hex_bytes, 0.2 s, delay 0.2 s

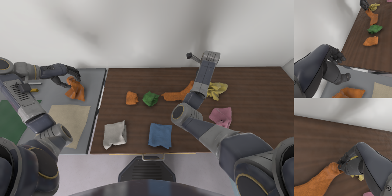R 318 594 508, -13 98 -17, 60 22 77, 0, tips 16 41 125, 22 51 126, 8 51 125, -13 47 122, -28 49 109. L -371 469 391, 19 97 15, -75 25 -61, 40, tips 15 -19 125, 21 -74 126, 4 -75 125, -12 -75 122, -28 -77 109. Base. Head 0 57. Camera 1471, 0 84 54, 100 0 0

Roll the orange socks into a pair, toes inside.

81286782C7FC7F47ECFFF800800800800800800800800800800800800800800800800800800800800800971800800800800800800800800800800800800800800800800800800800800
